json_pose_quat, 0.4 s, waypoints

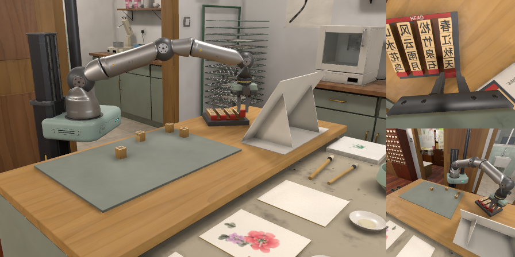R 728 207 72, 0 0 -100, 94 35 0, 27. Base. Camera 835 -1341 468, -21 93 -30, 98 22 1
{"arm": {"position": [0.728, 0.207, 0.072], "rotation": [0.001, 0.569, 0.822, 0.001], "gripper": 0.027}, "base": [0.000, 0.000, 0.000]}

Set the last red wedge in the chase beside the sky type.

{"arm": {"position": [0.725, 0.208, 0.063], "gripper": 0.000}}
